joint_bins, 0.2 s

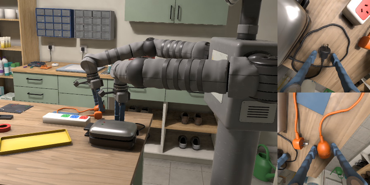R joints 94 44 -115 59 -102 102 -46, 590 -428 887, -21 4 -98, 42 -90 -13, 55. L joints 87 -20 -101 60 -116 92 -107, 467 -239 882, 2 -4 -100, 36 -93 4, 54. Camera 376 899 1341, 0 -97 -26, -100 -1 4

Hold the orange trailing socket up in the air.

128 128 128 128 128 128 128 112 128 128 128 128 128 128 128 111
